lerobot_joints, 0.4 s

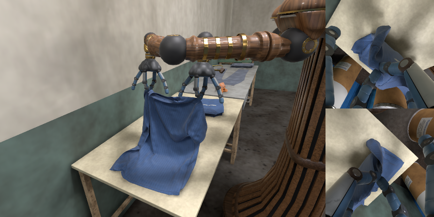R joints 6 77 -78 116 79 -95 27, 452 204 1164, 1 21 -98, 17 96 21, 0, tips 0 -9 175, 116 0 177, 0 3 170, -116 0 177. L joints 32 91 -87 87 83 -103 144, 763 188 1176, 1 21 -98, 0 -98 -21, 0, tips 0 11 174, 116 0 177, 0 -9 173, -116 0 177. Torso joints 444. Base. Camera 218 1088 1492, 42 -82 -39, -90 -43 -6
{"right_j1.pos": 6.2, "right_j2.pos": 77.4, "right_j3.pos": -78.1, "right_j4.pos": 115.9, "right_j5.pos": 78.9, "right_j6.pos": -94.8, "right_j7.pos": 26.7, "right_grip.pos": 0, "right_thumb_x.pos": 0.0, "right_thumb_y.pos": -9.4, "right_thumb_z.pos": 175.0, "right_index_x.pos": 115.6, "right_index_y.pos": -0.1, "right_index_z.pos": 177.3, "right_middle_x.pos": -0.3, "right_middle_y.pos": 3.2, "right_middle_z.pos": 170.3, "right_ring_x.pos": -116.1, "right_ring_y.pos": 0.2, "right_ring_z.pos": 176.6, "left_j1.pos": 31.8, "left_j2.pos": 90.9, "left_j3.pos": -86.6, "left_j4.pos": 86.8, "left_j5.pos": 82.6, "left_j6.pos": -102.8, "left_j7.pos": 143.7, "left_grip.pos": 0, "left_thumb_x.pos": 0.0, "left_thumb_y.pos": 11.0, "left_thumb_z.pos": 174.3, "left_index_x.pos": 116.2, "left_index_y.pos": 0.0, "left_index_z.pos": 176.6, "left_middle_x.pos": 0.3, "left_middle_y.pos": -8.5, "left_middle_z.pos": 172.6, "left_ring_x.pos": -115.9, "left_ring_y.pos": 0.1, "left_ring_z.pos": 176.7, "t1.pos": 444.2, "forward.pos": 0.0, "left.pos": 0.0, "turn_left.pos": 0.0}

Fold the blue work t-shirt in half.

{"right_j1.pos": 5.8, "right_j2.pos": 78.1, "right_j3.pos": -76.6, "right_j4.pos": 115.7, "right_j5.pos": 80.2, "right_j6.pos": -95.9, "right_j7.pos": 26.8, "right_grip.pos": 0, "right_thumb_x.pos": 0.0, "right_thumb_y.pos": 7.5, "right_thumb_z.pos": 163.1, "right_index_x.pos": 115.4, "right_index_y.pos": -0.1, "right_index_z.pos": 177.4, "right_middle_x.pos": -0.2, "right_middle_y.pos": -15.6, "right_middle_z.pos": 156.1, "right_ring_x.pos": -116.6, "right_ring_y.pos": 0.2, "right_ring_z.pos": 176.7, "left_j1.pos": 31.6, "left_j2.pos": 91.6, "left_j3.pos": -85.7, "left_j4.pos": 86.5, "left_j5.pos": 83.3, "left_j6.pos": -103.9, "left_j7.pos": 143.5, "left_grip.pos": 0, "left_thumb_x.pos": 0.0, "left_thumb_y.pos": -4.7, "left_thumb_z.pos": 163.9, "left_index_x.pos": 116.2, "left_index_y.pos": 0.0, "left_index_z.pos": 176.7, "left_middle_x.pos": 0.0, "left_middle_y.pos": 14.5, "left_middle_z.pos": 155.4, "left_ring_x.pos": -115.6, "left_ring_y.pos": 0.1, "left_ring_z.pos": 176.9, "t1.pos": 429.2, "forward.pos": 0.0, "left.pos": -0.1, "turn_left.pos": 0.0}
